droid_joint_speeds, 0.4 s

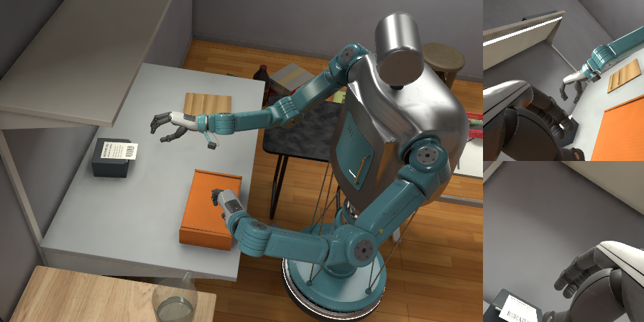R joints 42 9 -21 77 -41 -38 66, 739 -224 954, 76 -7 -65, 61 -28 74, 30, tips 15 25 124, 21 69 125, 4 69 125. L joints 67 28 -29 62 101 -79 -62, 615 157 1013, 11 -48 -87, -20 85 -49, 24, tips 15 -27 125, 22 -67 125, 4 -66 125. Torso joints 282. Base. Camera 862 918 2054, -24 -65 -73, -96 25 10

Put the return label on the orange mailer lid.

[-0.06, -0.12, 0.20, 0.17, 0.03, 0.03, -0.27, 0.68, 0.000, 0.000, 0.000, 0.000, 0.000, 0.000, 0.000, 0.000, 0.000, -0.05, 0.00, 0.17, 0.22, -0.11, -0.06, 0.13, 0.75, 0.000, 0.000, 0.000, 0.000, 0.000, 0.000, 0.000, 0.000, 0.000, -0.089, 0.000, 0.000, 0.000]
